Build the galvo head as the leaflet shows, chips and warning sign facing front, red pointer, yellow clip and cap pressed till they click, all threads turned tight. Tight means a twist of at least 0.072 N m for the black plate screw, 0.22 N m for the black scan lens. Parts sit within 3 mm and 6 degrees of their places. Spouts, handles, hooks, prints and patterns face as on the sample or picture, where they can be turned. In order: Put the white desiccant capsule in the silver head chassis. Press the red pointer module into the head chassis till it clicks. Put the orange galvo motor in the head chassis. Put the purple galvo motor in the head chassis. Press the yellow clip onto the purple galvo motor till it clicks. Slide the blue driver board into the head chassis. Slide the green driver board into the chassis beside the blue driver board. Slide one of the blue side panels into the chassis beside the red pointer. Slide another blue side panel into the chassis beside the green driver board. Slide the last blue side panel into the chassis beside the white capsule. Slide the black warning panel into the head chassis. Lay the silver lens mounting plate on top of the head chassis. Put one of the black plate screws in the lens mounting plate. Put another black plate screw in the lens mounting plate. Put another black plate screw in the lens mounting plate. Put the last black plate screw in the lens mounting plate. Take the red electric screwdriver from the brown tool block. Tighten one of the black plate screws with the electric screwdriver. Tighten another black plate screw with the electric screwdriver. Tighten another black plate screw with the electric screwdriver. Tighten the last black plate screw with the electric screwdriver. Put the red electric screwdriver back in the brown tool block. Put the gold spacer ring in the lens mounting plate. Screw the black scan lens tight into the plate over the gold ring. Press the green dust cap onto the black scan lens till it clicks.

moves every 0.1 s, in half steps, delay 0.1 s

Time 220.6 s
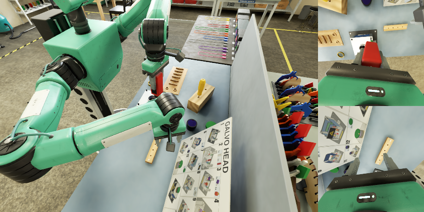C549 R510637320500600501402500481074e423581287 L498602369498600501444499417042e506539462

hold
L499520503
hold
hold
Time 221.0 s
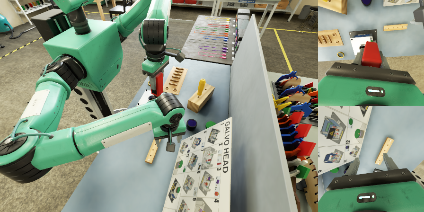C549 R510637320500600501402500481074e423581287 L498602369498600501444499417042e506539462

hold
L498520501
hold
L499520503
